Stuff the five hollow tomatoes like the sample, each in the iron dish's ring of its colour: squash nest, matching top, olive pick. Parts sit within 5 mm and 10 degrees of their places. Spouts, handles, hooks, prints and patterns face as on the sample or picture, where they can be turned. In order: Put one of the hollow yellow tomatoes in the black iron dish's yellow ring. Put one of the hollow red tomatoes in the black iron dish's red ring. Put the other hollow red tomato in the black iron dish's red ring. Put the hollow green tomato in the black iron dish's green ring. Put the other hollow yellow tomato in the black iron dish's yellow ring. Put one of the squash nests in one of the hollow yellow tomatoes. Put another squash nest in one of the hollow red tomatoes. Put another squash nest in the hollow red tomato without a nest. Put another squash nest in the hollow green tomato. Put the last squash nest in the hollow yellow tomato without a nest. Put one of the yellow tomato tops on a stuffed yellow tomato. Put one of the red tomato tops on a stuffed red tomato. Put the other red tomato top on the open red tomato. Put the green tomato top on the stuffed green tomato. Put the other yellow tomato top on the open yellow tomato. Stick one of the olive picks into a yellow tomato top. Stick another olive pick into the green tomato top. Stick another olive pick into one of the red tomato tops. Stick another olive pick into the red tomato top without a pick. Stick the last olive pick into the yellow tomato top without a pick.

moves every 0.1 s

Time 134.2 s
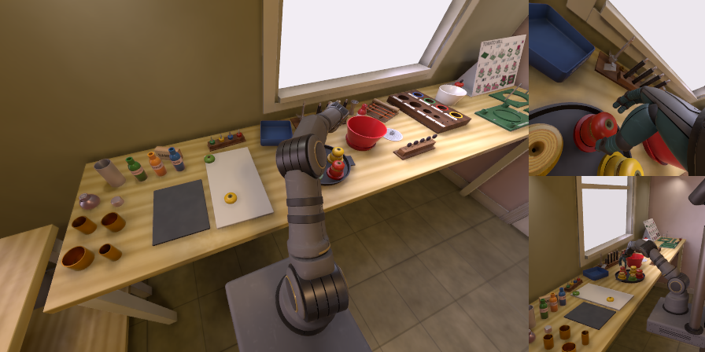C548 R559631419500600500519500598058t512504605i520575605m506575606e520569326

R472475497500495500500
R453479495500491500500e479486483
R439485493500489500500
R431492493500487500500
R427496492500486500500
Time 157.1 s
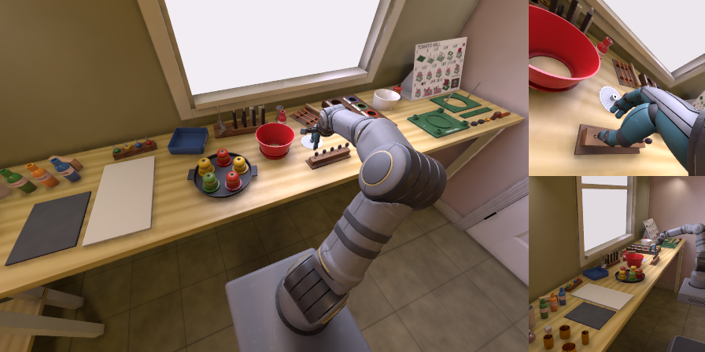C549 R548624405500600501514500599034t513517605i520563606m506563605e549555304

R515509494t500502500i500497500m500498500e504500497
R508505497i500496499
Rt500502500i500498500
Rt500502500i500498500m500499500
Rt500506499i500497500m500497499
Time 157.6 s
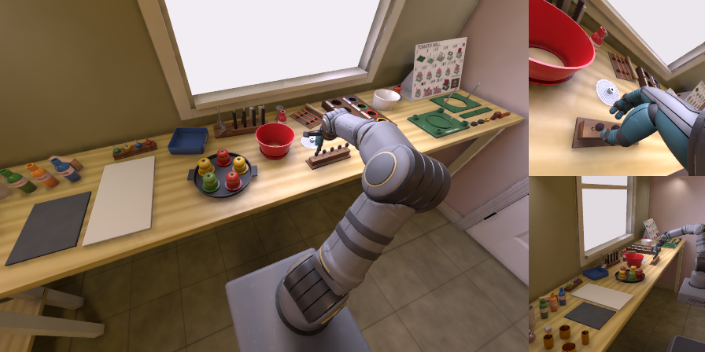C549 R551626404500600500519500598029t513518605i520559605m506560605e550555303

Rt500501500i499500500m500499500
R500501500i500501500
R500506500
R500513500m500501500
R500518500
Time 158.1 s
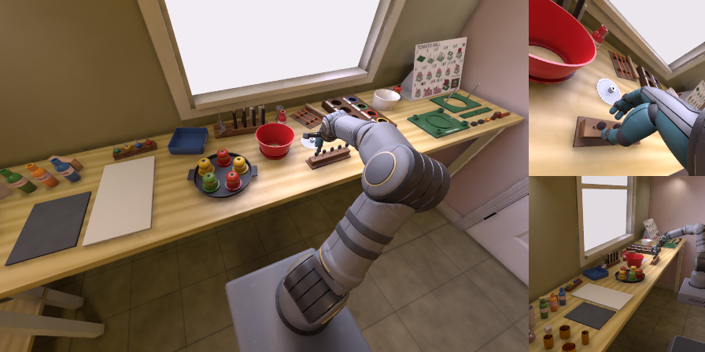C549 R551628404500600500519500598027t513520605i520559605m506559605e550555304

R499520500e506506506
R499518501e506506505
R500514500t500503500i500497500m500497500e505505504
R500509500t500509500i500491500m500492500e502503503
R500505500t500507500i500493500e501501502
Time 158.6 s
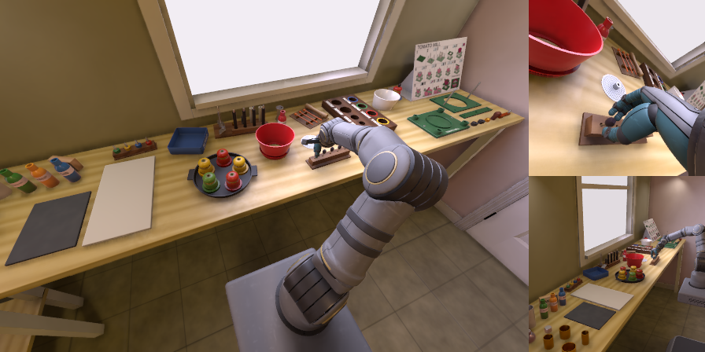C549 R551634404500600500519500598017t513524605i520554606m506555605e552557305

Rt500505499i499497499m500498499e500501501
Rt500501500i500497500m500498500
Rt500504500i500496500m500496500
R500499501
R500496501t499500500i500499500m499500500
